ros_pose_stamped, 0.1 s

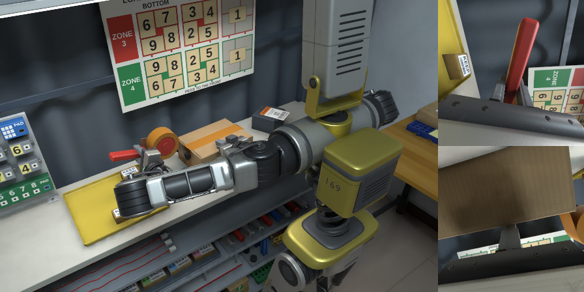R 466 75 117, 95 3 -29, -4 100 0, 0. L 529 373 166, 100 5 0, 2 -28 96, 22. Base. Camera -459 653 890, 69 -43 -59, -55 -84 -3
right_pose: {position: {x: 0.4655, y: 0.0750, z: 0.1174}, orientation: {x: -0.013, y: 0.804, z: 0.012, w: 0.594}}
right_gripper: {position: 0.0000}
left_pose: {position: {x: 0.5291, y: 0.3726, z: 0.1656}, orientation: {x: 0.557, y: 0.438, z: 0.576, w: 0.409}}
left_gripper: {position: 0.0218}
base: {forward: 0.0000, left: 0.0000, turn_left: 0.000}

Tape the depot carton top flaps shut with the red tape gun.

right_pose: {position: {x: 0.4656, y: 0.0746, z: 0.1115}, orientation: {x: -0.015, y: 0.810, z: 0.010, w: 0.586}}
left_pose: {position: {x: 0.5296, y: 0.3645, z: 0.1552}, orientation: {x: 0.554, y: 0.442, z: 0.570, w: 0.417}}
left_gripper: {position: 0.0000}
